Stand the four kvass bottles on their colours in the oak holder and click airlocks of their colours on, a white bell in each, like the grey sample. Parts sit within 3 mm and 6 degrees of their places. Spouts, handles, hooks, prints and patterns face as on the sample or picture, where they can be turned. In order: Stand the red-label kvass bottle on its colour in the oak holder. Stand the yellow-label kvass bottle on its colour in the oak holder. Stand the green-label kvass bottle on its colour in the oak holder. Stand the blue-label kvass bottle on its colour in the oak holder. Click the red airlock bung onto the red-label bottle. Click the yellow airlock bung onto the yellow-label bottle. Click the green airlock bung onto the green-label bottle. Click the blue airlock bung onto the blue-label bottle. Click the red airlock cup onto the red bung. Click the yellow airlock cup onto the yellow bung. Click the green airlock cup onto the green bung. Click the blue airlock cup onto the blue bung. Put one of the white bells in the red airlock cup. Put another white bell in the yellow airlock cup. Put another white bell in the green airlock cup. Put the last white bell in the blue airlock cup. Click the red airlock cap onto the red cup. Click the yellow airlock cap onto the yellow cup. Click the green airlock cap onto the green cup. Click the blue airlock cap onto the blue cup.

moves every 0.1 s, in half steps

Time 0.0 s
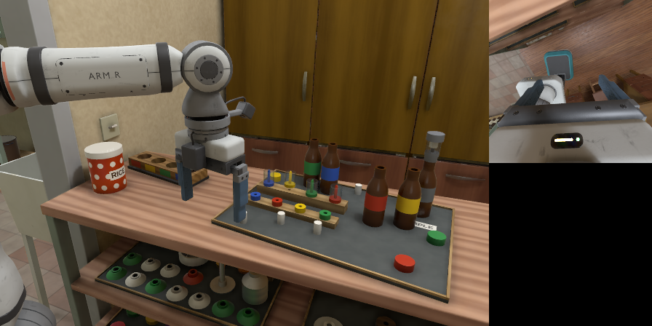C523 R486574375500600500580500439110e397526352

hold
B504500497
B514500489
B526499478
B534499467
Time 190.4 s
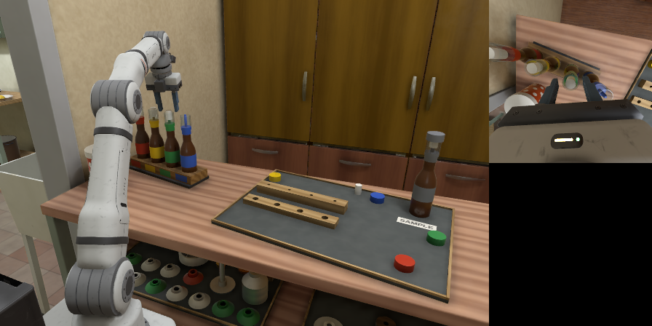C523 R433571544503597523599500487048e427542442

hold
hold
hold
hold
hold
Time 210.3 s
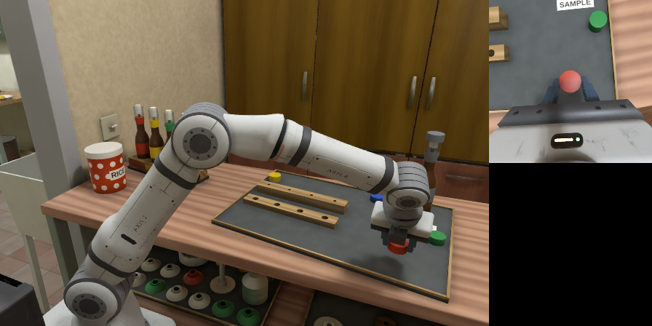C523 R586617413526587543587499450042e483545388

R421448553501492502500
R412460560501490502500
R409468561500490500500
R405472563500490500500
R404472559501490502500
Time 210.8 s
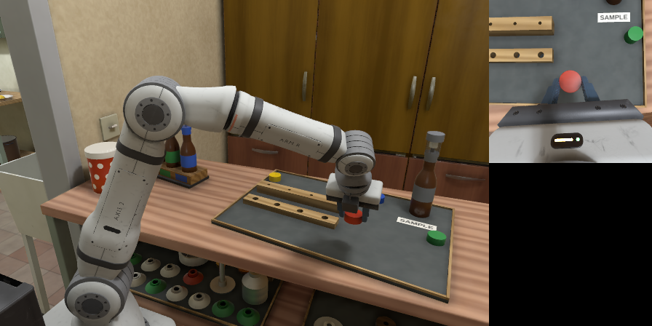C523 R562608428522587545590499457042e463534392

R404472559499490503500
R403474557501490502500
R403474557500492500500
R403472557500492500500
R403472557501490502500
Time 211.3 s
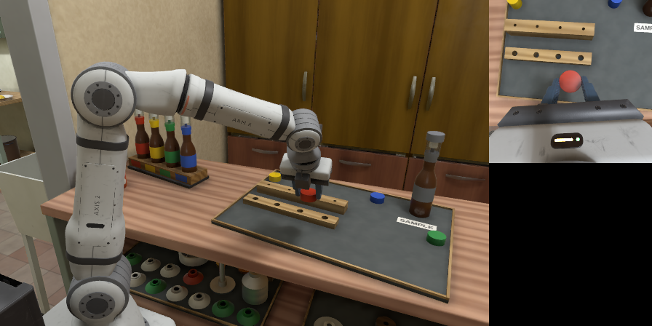C523 R537601443518587546593499464042e442528393

R403472557501490502500
R402474555501490502500
R400472556500490500500
R401472558500490500500
R403472557501490502500
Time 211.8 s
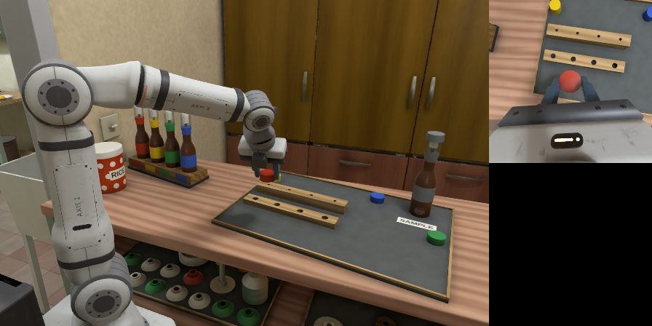C523 R512595458514587547596499472042e425526389

R404474559501490502500
R404474559501490502500
R404472559501490502500
R404472561501490502500
R405472563500490500500
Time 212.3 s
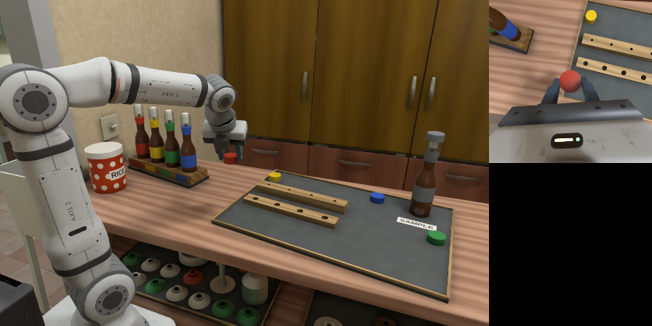C523 R490589471510587548598500479042e416527381

R405472563500490500500
R405472565503492501500
R406472566503492501500
R409472568501490502500
R409472570501490502500
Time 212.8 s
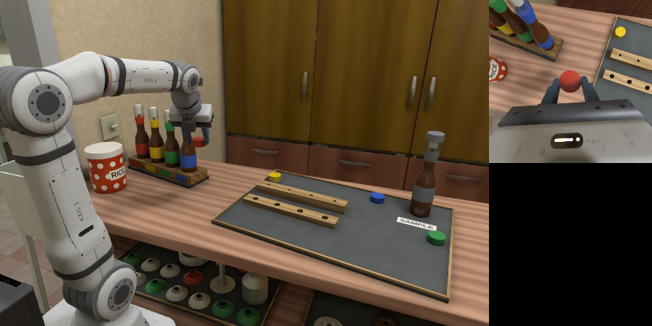C523 R463581489506587549599500488042e419527377

R410474573501490502500
R411472575500490500500
R414472577500490500500
R415474576501490502500
R419474579501490502500
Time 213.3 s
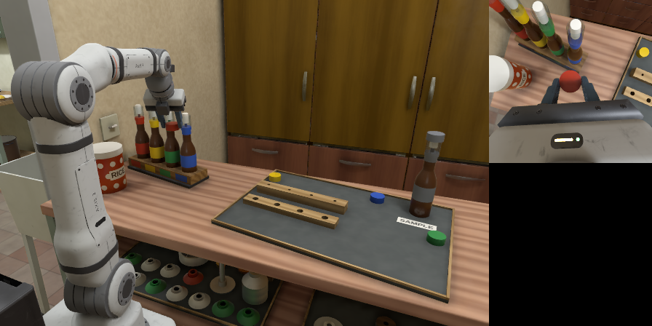C523 R443575506503587549600500495042e424526386

R419472581501490502500
R420474585501490502500
R425474586503490501500
R427474587502492499500
R430474588500492500500
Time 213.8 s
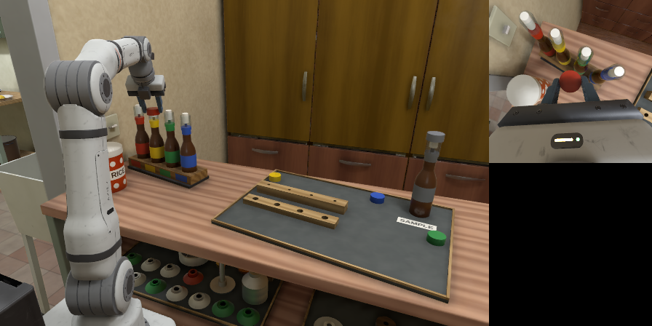C523 R422567529498587549600500504042e425528407

R432474589500490500500
R436476593501490502500
R441476595503490501500
R443480596503490501500
R449488595502490499500
